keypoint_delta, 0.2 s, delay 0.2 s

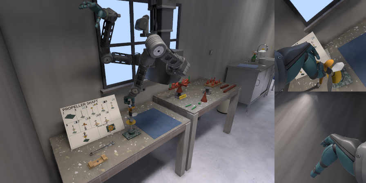R -258 -85 925, -31 58 -76, -33 -81 -48, 96, tips 15 -12 123, 21 106 124, 4 106 125, -13 107 122. L -77 572 1101, -1 100 1, 66 1 -75, 13, tips 18 -27 106, 18 -66 108, 6 -43 74, -10 -40 66. Base. Camera 851, -1 37 93, 100 3 0

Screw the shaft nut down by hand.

R500500500 L500501500513500507491500493t500500500i500501500m500500499r500500499 B500500500
